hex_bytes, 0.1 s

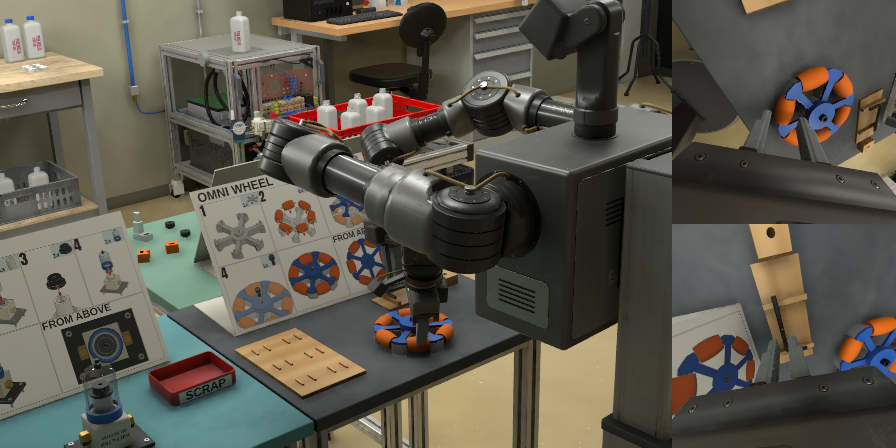R 84 805 1880, 10 98 -14, 58 -17 -79, 14. L 115 801 1608, -3 94 34, -7 -34 94, 37. Base. Camera 1697, -2 34 94, 100 5 0

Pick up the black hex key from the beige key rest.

8007FE84E80A809802DFD80280585A800800800AAB800800800
